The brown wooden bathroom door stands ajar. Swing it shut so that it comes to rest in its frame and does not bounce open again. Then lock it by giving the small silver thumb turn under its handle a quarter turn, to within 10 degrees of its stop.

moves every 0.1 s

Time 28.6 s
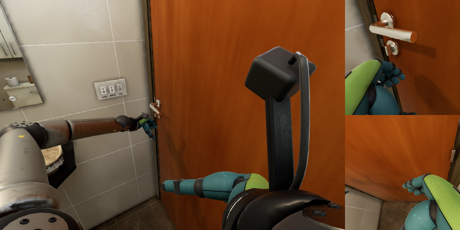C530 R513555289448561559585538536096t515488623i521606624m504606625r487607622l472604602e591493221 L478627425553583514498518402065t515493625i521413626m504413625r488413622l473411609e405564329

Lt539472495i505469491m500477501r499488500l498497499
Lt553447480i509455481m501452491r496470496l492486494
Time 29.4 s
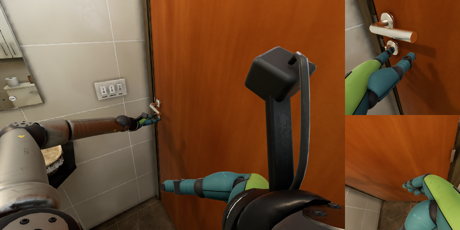C530 R513555289448561559585538536096t515488623i521606624m504606625r487607622l472604602e591493221 L478627425553583514498518402050t569413587i534354593m506344599r477352594l451378584e405564329

L504501504t500499499
L508501508501500500500
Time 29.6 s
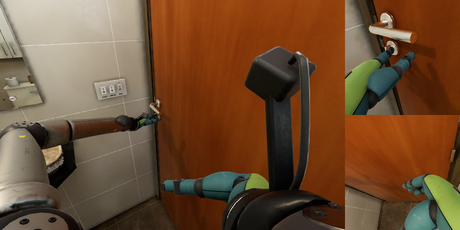C530 R513555289448561559585538536096t515488623i521606624m504606625r487607622l472604602e592493221 L479628426553583514498518402049t569413587i534354593m506343598r477352594l451377583e405565330

L510501511
L510500511
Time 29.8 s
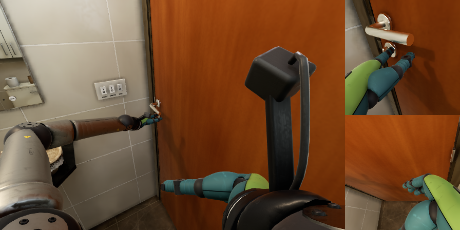C530 R513555289448561559585538536096t515488623i521606624m504606625r487607622l472604602e591493221 L481628429553583514498518402049t568412587i534354593m506343598r477352594l451377583e408567332

L510500509
L508500508
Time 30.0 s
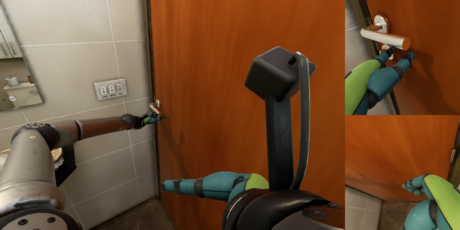C530 R513555289448561559585538536096t515488623i521606624m504606625r487607622l472604602e591493221 L483628430553583514498519402049t569412587i534354593m506343598r477352594l451377583e410568333

L503500507
L499500506
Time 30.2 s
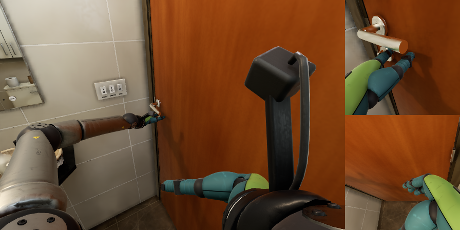C530 R513555289448561559585538536096t515488623i521606624m504606625r487607622l472604602e591493221 L484628432553583514498518402049t569412587i534354593m506343598r477352594l451377583e411569334

L496500507
L495500507e503498503
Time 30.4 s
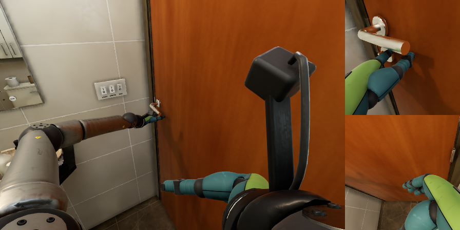C530 R513555289448561559585538536096t515488623i521606624m504606625r487607622l472604602e591493221 L484628433553583515498519402048t569412587i534354593m507344600r477352594l451377583e412569334

L495500508m497497496
L495500508
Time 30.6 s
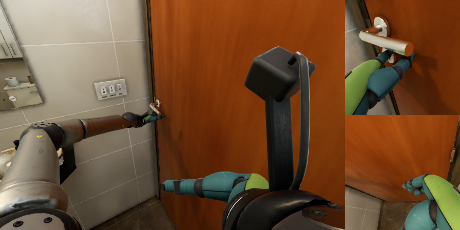C530 R513555289448561559585538536096t515488623i521606624m504606625r487607622l472604602e591493221 L483628434553583515498519402047t569412587i534354593m510347602r477352594l451377583e412569335

L495502508m495495493
L496503507499500499500m494496494
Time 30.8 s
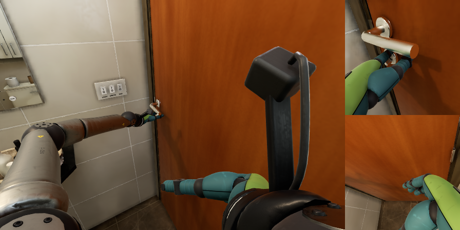C530 R513555289448561559585538536096t515488623i521606624m504606625r487607622l472604602e591493221 L482627436553583515498520402049t569412587i534354593m509343598r477352594l451377583e413569335

L497505505m493497495
L498508504
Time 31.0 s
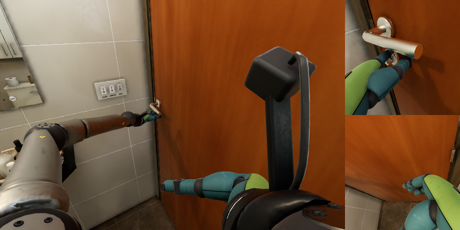C530 R513555289448561559585538536096t515488623i521606624m504606625r487607622l472604602e591493221 L481628438554583516497520402049t569412587i534354593m508343597r477352594l451377583e414570336

L498509503m493498496
L498510501
